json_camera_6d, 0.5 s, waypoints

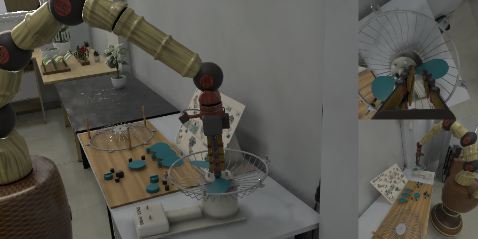R 112 141 1251, 12 92 37, -7 38 -92, 20. Base. Camera 1476, -8 -94 -33
{"arm": {"position": [0.112, 0.141, 1.251], "rotation": [0.990, -0.086, -0.112, -0.071, 0.378, -0.923], "gripper": 0.020}, "base": [0.000, 0.000, 0.000]}

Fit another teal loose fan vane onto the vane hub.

{"arm": {"position": [0.076, 0.081, 1.293], "rotation": [0.963, -0.192, 0.190, 0.248, 0.344, -0.906], "gripper": 0.020}, "base": [0.000, 0.000, 0.000]}
